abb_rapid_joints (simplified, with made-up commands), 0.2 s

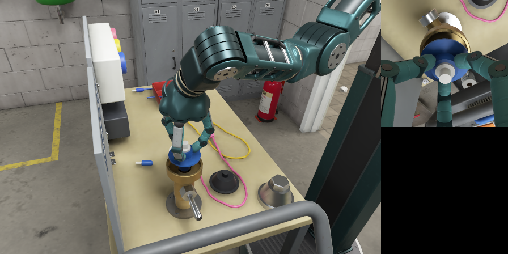R joints -11 41 66 -39 -96 -109, 610 36 190, 0 0 -100, -39 92 0, 27, tips 0 -21 152, 19 11 151, -19 11 152. Torso joints 817. Camera 781 454 583, -32 -73 -60, -92 39 3
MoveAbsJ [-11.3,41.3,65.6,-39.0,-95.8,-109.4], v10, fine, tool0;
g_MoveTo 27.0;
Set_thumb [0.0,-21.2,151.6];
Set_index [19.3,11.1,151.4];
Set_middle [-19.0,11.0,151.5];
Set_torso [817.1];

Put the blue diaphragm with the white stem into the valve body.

MoveAbsJ [-11.3,41.0,65.2,-39.0,-95.3,-109.0], v30, fine, tool0;
g_MoveTo 12.3;
Set_thumb [0.0,-0.3,140.5];
Set_index [-6.2,-3.8,135.1];
Set_middle [6.4,-3.9,135.2];
